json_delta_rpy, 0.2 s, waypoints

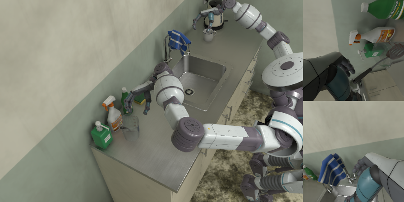R 775 -448 316, 1 73 -68, 100 -2 0, 81, tips 21 7 153, 30 108 154, 6 108 154. L 762 396 296, -28 80 -53, -94 -34 -2, 65, tips 21 -14 153, 30 -100 155, 6 -100 155. Camera 119 1133 1397, 41 -55 -73, -85 -52 -8

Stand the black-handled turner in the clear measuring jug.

{"right": {"position": {"x": 0.6, "y": 0.3, "z": -0.3}, "thumb": {"thumb_x": 0.4, "thumb_y": -0.8, "thumb_z": -0.3}, "index": {"index_x": 0.2, "index_y": -0.4, "index_z": -0.3}, "middle": {"middle_x": -0.1, "middle_y": -0.3, "middle_z": -0.2}}, "left": {"position": {"x": -0.4, "y": 0.1, "z": 0.3}, "rotation": {"roll": 0.0, "pitch": 0.3, "yaw": 0.4}, "grip": 0.69, "thumb": {"thumb_x": 0.0, "thumb_y": 8.5, "thumb_z": 0.0}, "index": {"index_x": 0.0, "index_y": -8.5, "index_z": 0.0}, "middle": {"middle_x": 0.0, "middle_y": -8.5, "middle_z": 0.0}}}
